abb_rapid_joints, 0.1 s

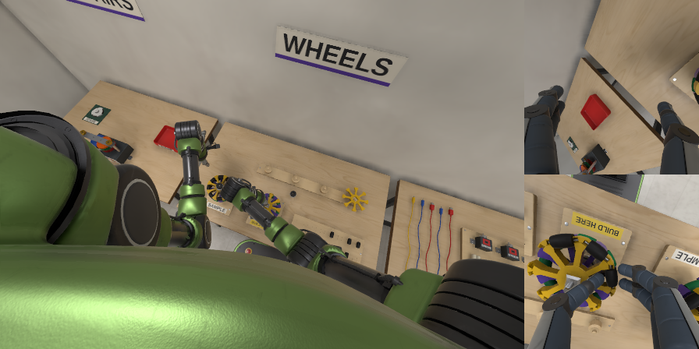R joints -62 15 64 -29 -107 -48, 322 117 115, 0 0 -100, -31 95 0, 19, tips 0 -19 145, 12 17 147, -12 17 147. L joints 24 0 101 0 -106 0, 488 405 217, 51 23 -83, -75 -34 -56, 126, tips 0 75 145, 12 -74 147, -12 -74 147. Torso joints 832. Base. Camera 90 18 1034, 39 11 -91, 27 -96 0
T_ROB_R: MoveAbsJ [-61.6,14.5,64.4,-29.2,-106.9,-47.9], vmax, fine, tool0;
T_ROB_R: g_MoveTo 19.0;
T_ROB_R: Set_thumb [0.0,-18.9,145.4];
T_ROB_R: Set_index [11.5,17.2,146.5];
T_ROB_R: Set_middle [-11.5,17.1,146.6];
T_ROB_L: MoveAbsJ [24.2,-0.4,100.6,0.0,-106.0,0.1], vmax, fine, tool0;
T_ROB_L: g_MoveTo 126.1;
T_ROB_L: Set_thumb [0.0,75.2,145.4];
T_ROB_L: Set_index [11.5,-74.1,146.5];
T_ROB_L: Set_middle [-11.5,-74.1,146.5];
Set_torso [832.1];
Set_base [0.0,0.0,0.0];

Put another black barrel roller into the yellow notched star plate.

T_ROB_R: MoveAbsJ [-61.4,14.2,65.2,-29.0,-106.9,-48.2], vmax, fine, tool0;
T_ROB_R: g_MoveTo 19.9;
T_ROB_R: Set_thumb [0.0,-18.6,145.4];
T_ROB_R: Set_index [11.5,18.4,146.5];
T_ROB_R: Set_middle [-11.5,18.3,146.6];
